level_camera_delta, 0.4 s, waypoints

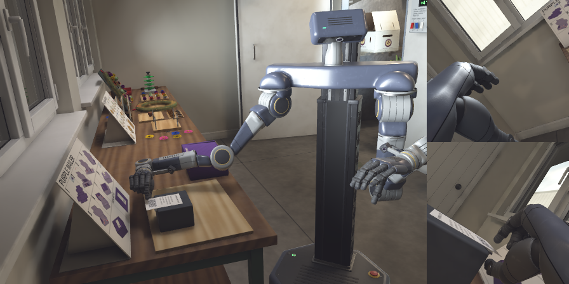R -249 516 1052, 12 54 -83, 8 -84 -54, 15, tips 15 26 124, 15 68 125, 6 44 75, -10 41 66, -22 39 60. L 389 457 897, -60 74 -30, 67 67 33, 90, tips 14 6 125, 21 -99 125, 4 -99 125, -12 -100 121, -28 -99 105. Base. Camera 1346, -2 30 95, 100 7 0

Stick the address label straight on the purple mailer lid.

R500500500500500500491t500507500i500492500m500500500r500500500l500500500 L500500500500500500499t500500500i500500500m500500500r500500500l500500500 B500500500
